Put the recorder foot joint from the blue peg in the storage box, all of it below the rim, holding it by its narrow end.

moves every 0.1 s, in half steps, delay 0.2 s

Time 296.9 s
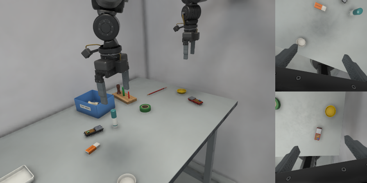C525 R563569497500600500551500586110e620488510 L476569387500600500551500586110e494478333

hold
B503500501
B512500505
B524500510
B535500515
B544501519
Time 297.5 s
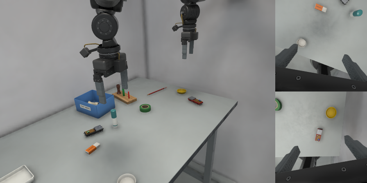C525 R558568498499600500549500587110e613488512 L472568386499600500549500587110e489478333

R492504502 B552501523
L495504499 B556501522
R499498498 B559501523
B558501524
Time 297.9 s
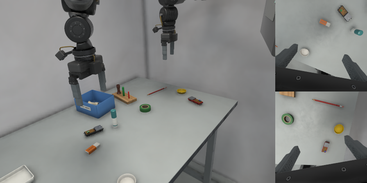C525 R532569504500600500545500590110e592488519 L453570387500600500545500590110e477478334

L502498499 B555501524
B549501521
B543501518
R506498499 L504496500 B533501514
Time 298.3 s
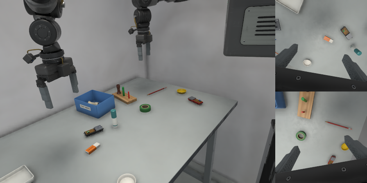C525 R499569508500600500538500593110e558488527 L429570386500600500538500593110e457478335

B522501509
B510500503
hold
hold
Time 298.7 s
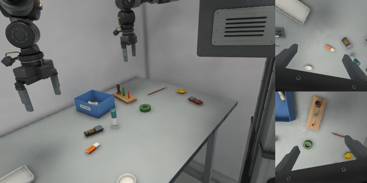C525 R482569509501600500534500594110e537488531 L416570384500600500534500594110e445478334

hold
hold
hold
R487520505502502503482e495500499
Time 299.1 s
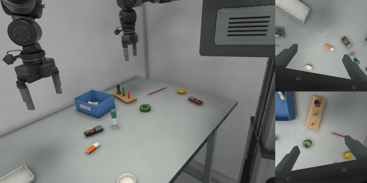C525 R484569509500600500534500594110e537488532 L417569385500600500535500594110e444478335

R478538510506506510463e494502497
R464560514507508517500e487508494
R451578520508510521462e491528493
R444588524510512524500e493550492
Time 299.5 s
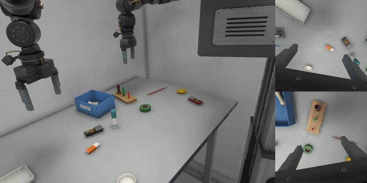C525 R480574511495600503537499593086e536488531 L417569385500600500534500594110e444478335

R443588525513514525500e494558490
R446586523511512523500e488560484
R454578520510510522500e490556483
R464560514507508517500
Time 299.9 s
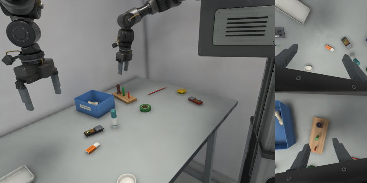C525 R468593515480597511545499589055e533497529 L417569385500600500534500594110e444478335

R476540510504506511500
R487520505
R497506502
R500500500501500502500
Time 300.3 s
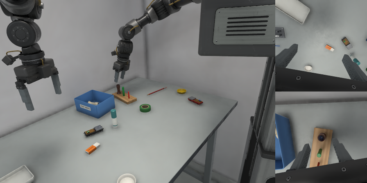C525 R461605518471594517550500587055e531507525 L417569385500600500534500594110e444478335

hold
hold
R495522503
R488544507
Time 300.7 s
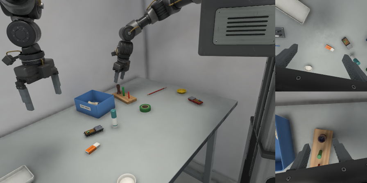C525 R461605518471594517550500587055e531507525 L417569385500600500534500594110e444478335

R482558508
R480562509
R484550509
R490534506
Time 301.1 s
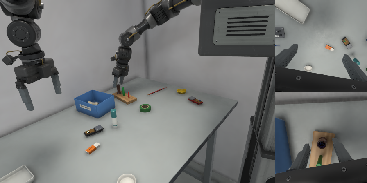C525 R458615520471594517550500586055e528512521 L417569385500600500534500594110e444478335

R495516503
hold
hold
R500500500500500500460
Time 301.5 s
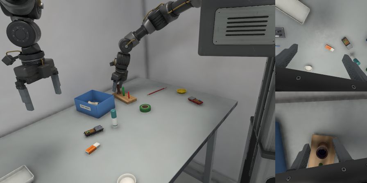C525 R456621521471594517550500587055e526518517 L417569385500600500534500594110e444478335

R500500500500500500460
R502500499500500500460
R502500499500500500460
R500500500500500500462
hold
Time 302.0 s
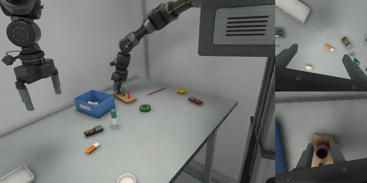C525 R456621521471594517550500587031e526518517 L417569385500600500534500594110e444478335

hold
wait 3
R500482500e498482508
R500462500
R500440500
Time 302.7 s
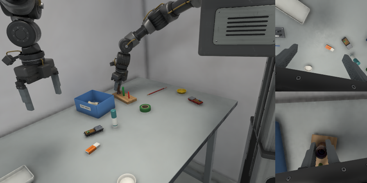C525 R456621521471594517550500587023e526518517 L417569385500600500534500594110e444478335

R501422497
R494410485
R483412468e487444505
R466438439
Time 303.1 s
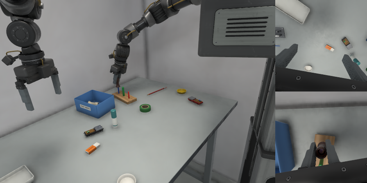C525 R456607521470594517550500586023e527510522 L417569385500600500534500594110e444478335

R455472415
R448494403
R446500400
R448502400e435506425
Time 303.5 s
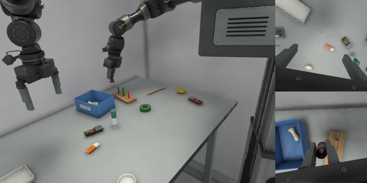C525 R448596507470594517550500587023e521503518 L417569385500600500534500594110e444478335

R451502406e441504423
R454504411e447510422
R460512421e457514428
R472520449
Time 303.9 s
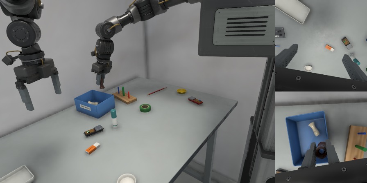C525 R437596486471594517550500586023e508505503 L417569385500600500534500594110e444478335

R487528478
R497520495
hold
hold
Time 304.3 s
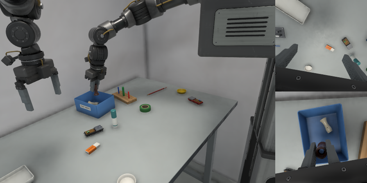C525 R432601476471594517550500586023e501509491 L417569384500600500534500594110e444478335

hold
R499520498
R499542498
R502564499
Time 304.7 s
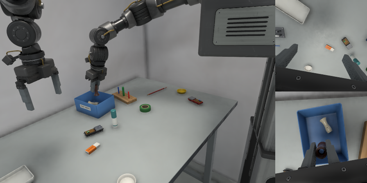C525 R432602476470594517550500587023e501509491 L417569385500600500534500594110e444478335

R501576502
R501576502
R500562500
R502544499
